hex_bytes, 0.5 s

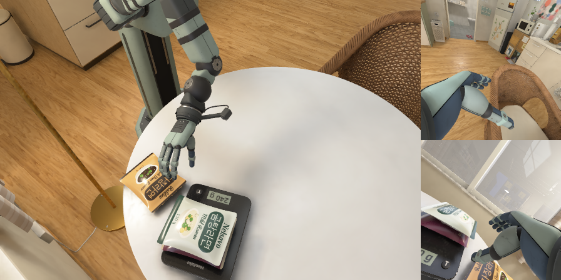R -112 596 367, -4 82 -57, -47 -52 -71, 68, tips 12 -1 105, 18 80 106, 3 80 106, -10 80 102. L 372 505 1060, 55 51 -66, -65 -23 -72, 81, tips 13 10 103, 18 -89 104, 3 -89 105, -11 -90 102. Camera 1449, -6 80 60, 100 7 0

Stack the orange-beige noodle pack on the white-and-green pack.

3A18AC879BCD8CDA2100080879D7F38018627F47FF85E8017FF85B8028018047FF800800800000800800800800800800800800800800800800
